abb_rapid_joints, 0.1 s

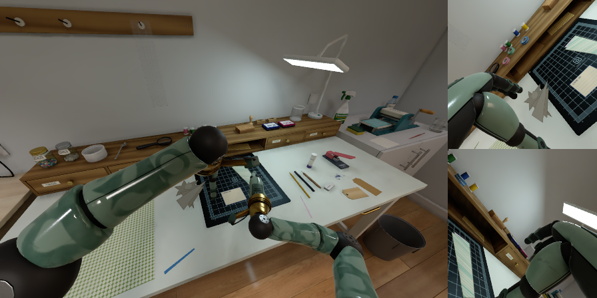R joints 52 53 123 132 -8 102 -110, 463 -256 902, 54 -39 -74, 70 -28 66, 61, tips 13 -10 103, 12 89 103, 6 37 63. L joints 134 -9 83 60 100 86 -111, 417 -78 1034, 0 0 -100, -100 0 0, 81, tips 13 10 103, 18 -89 104, 3 -89 105. Torso joints 571. Camera 140 -31 1330, 78 -25 -57, -31 -95 0
T_ROB_R: MoveAbsJ [52.1,52.6,122.8,131.6,-7.6,101.9,-110.4], vmax, fine, tool0;
T_ROB_R: g_MoveTo 60.6;
T_ROB_R: Set_thumb [12.8,-10.4,102.9];
T_ROB_R: Set_index [12.5,88.8,103.5];
T_ROB_R: Set_middle [5.5,36.7,62.7];
T_ROB_L: MoveAbsJ [134.4,-9.3,82.5,60.4,100.5,86.1,-111.0], vmax, fine, tool0;
T_ROB_L: g_MoveTo 80.6;
T_ROB_L: Set_thumb [12.7,10.3,103.3];
T_ROB_L: Set_index [17.8,-89.0,104.3];
T_ROB_L: Set_middle [3.5,-89.5,105.3];
Set_torso [570.8];

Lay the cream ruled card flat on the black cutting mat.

Stop;
